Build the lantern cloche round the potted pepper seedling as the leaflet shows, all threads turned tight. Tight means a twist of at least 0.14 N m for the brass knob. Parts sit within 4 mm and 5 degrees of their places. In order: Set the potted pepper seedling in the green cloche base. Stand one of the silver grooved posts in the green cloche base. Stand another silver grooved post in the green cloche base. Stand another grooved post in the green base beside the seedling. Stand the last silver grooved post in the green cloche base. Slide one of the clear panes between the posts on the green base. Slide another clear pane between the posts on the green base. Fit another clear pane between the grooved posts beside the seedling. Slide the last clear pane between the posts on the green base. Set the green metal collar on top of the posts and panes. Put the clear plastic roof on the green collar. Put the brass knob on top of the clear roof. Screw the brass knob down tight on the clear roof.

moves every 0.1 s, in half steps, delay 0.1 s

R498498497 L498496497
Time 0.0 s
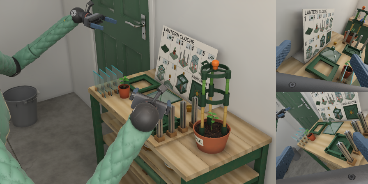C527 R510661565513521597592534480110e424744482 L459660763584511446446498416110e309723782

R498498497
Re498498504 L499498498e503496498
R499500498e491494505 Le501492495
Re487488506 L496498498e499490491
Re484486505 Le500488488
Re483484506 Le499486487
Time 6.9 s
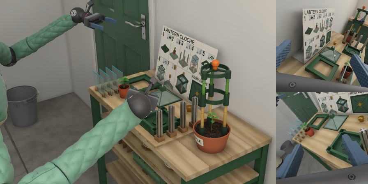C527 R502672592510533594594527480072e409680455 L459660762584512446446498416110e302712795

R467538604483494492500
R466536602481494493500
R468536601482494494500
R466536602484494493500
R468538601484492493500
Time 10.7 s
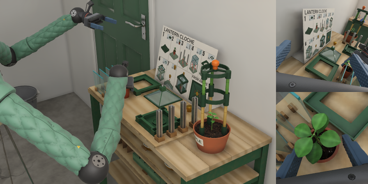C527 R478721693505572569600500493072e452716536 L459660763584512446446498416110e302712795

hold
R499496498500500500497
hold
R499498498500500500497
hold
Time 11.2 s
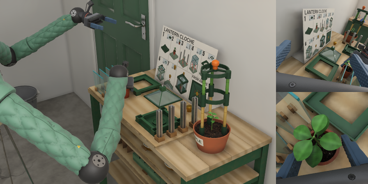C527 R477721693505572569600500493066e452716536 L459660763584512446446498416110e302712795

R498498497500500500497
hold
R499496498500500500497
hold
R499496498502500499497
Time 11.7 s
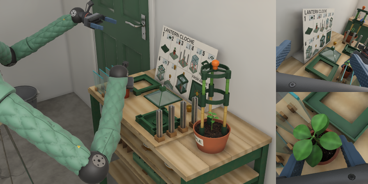C527 R477721693505572569600500493060e452716536 L459660763584512446446498416110e302712795

hold
R498498497500500500497
hold
R501488497
R500474496
R510462482500504500500
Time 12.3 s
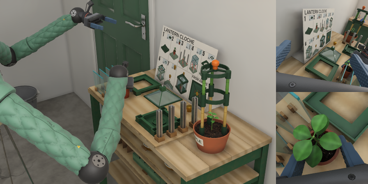C527 R478720693505572569600500493057e453715536 L459660763584512446446498416110e302712795

R523458458500512500500
R542464430502520499500
R552474412502526499500
R558484404500530500500
R563486399500532500500
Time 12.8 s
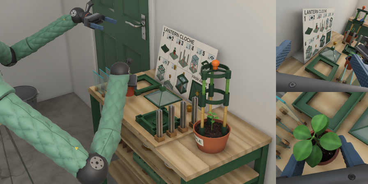C527 R487712678516572568597499477057e451711522 L459660762584512446446498416110e302712795

R561490400500530500500
R563492399500530500500
R564490398500530500500
R559492401500528500500
R560494398500530500500
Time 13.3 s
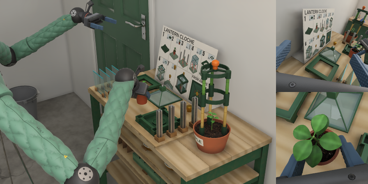C527 R503711653533572561588500452057e444706504 L459660763584512446446498416110e302712795

R559494401500530500500
R555502406500528500500
R548512417499524498500e478486460
R534522440499518498500
R517526471
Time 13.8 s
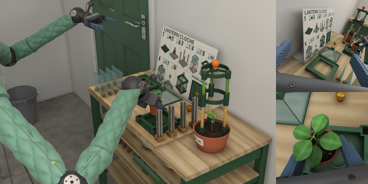C527 R518712630547572551574500433057e438702491 L459660763584512446446498416110e302712795

R505522490500504500500
hold
hold
hold
hold
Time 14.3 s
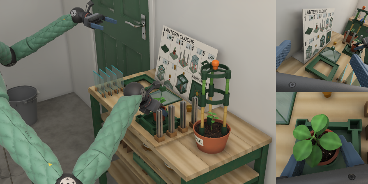C527 R519716627548572549572499430057e436703490 L459660762584512446446498416110e302712795

R496506498
R496514498
R496516498
R499512498
R499508498
hold
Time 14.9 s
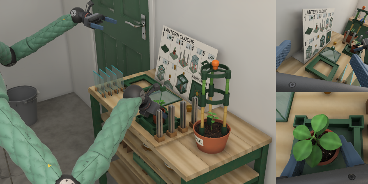C527 R519720627548572550572499431057e435705490 L459660762584512446446498416110e302712795

hold
hold
R499498498500500500515
hold
hold
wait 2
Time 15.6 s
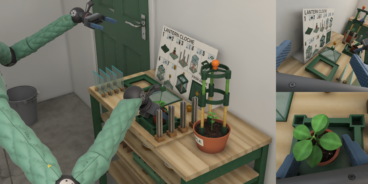C527 R519720628548572549572499431072e435705490 L459660763584512446446498416110e302712795

hold
R494492494
R488482488
R478470479
R464460468
R452452456500504500464
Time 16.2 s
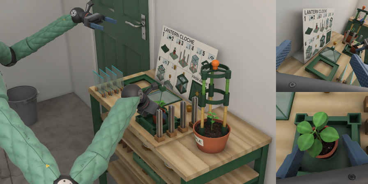C527 R515715624548572549572499430072e433701486 L459660762584512446446498416110e302712795

R448444445500508500500
R451440434501514502500
R461438425499520503500
R479444419498524504500e480446451
R499444414497524502500
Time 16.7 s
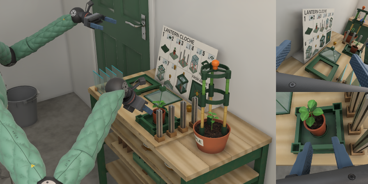C527 R505700606554573542561500421036e426689471 L459660762584512446446498416110e302712795

R518454421498520501500
R529466433498514501500
R534482451498510501500
R529496475
R520504490500502500500
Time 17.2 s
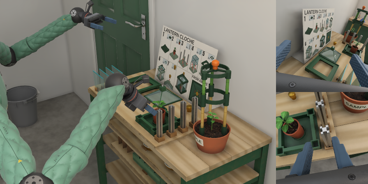C527 R511694592558574534552499414036e423680464 L459660762584512446446498416110e302712795

hold
hold
hold
hold
hold
R498498501
